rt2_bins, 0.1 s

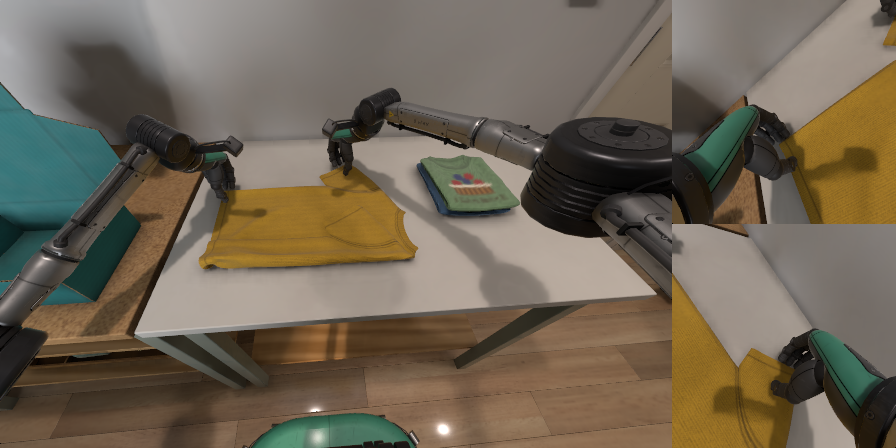R 730 -60 28, 0 0 -100, 88 47 0, 32, tips 15 23 124, 21 70 125, 4 71 125, -12 71 121, -27 73 109. L 643 224 28, 0 0 -100, -100 1 0, 33, tips 15 -23 124, 21 -70 125, 4 -70 125, -12 -71 122, -28 -73 109. Base. Camera 176 -6 420, 66 -5 -75, -6 -100 1

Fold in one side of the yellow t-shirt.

0 128 128 126 129 129 127 170 128 128 128 128 128 128 128 128 128 128 128 128 128 128 128 128 128 126 128 128 128 169 128 128 128 128 128 128 128 128 128 128 128 128 128 128 128 128 128 128
